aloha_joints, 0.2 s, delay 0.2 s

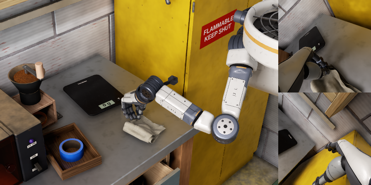R joints 123 2 -86 75 -95 93 -108, 462 79 357, 0 0 -100, 100 0 0, 96, tips 15 -12 123, 21 106 124, 4 106 125, -13 107 122, -28 104 102. L joints -24 48 30 116 70 -71 -20, 352 345 33, 0 -4 -100, -93 37 -1, 0, tips 14 -42 125, 22 -52 126, 2 -48 125, -13 -47 122, -27 -49 109. Torso joints 633. Camera -358 1417 1081, 44 -67 -59, -83 -56 1
[-0.411, 0.841, 0.530, 2.017, 1.221, -1.232, -0.356, 0.00, 0.014, -0.042, 0.125, 0.022, -0.052, 0.126, 0.002, -0.048, 0.125, -0.013, -0.047, 0.122, -0.027, -0.049, 0.109, 2.153, 0.042, -1.500, 1.303, -1.650, 1.620, -1.883, 1.00, 0.015, -0.012, 0.123, 0.021, 0.106, 0.124, 0.004, 0.106, 0.125, -0.013, 0.107, 0.122, -0.028, 0.104, 0.102, 0.633]

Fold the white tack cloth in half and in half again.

[-0.414, 0.836, 0.496, 2.044, 1.155, -1.210, -0.334, 0.00, 0.022, -0.088, 0.096, 0.018, -0.023, 0.111, 0.005, -0.037, 0.118, -0.013, -0.048, 0.122, -0.027, -0.049, 0.109, 2.154, 0.042, -1.500, 1.304, -1.650, 1.620, -1.883, 1.00, 0.015, -0.012, 0.123, 0.021, 0.106, 0.124, 0.004, 0.106, 0.125, -0.013, 0.107, 0.122, -0.028, 0.104, 0.102, 0.633]
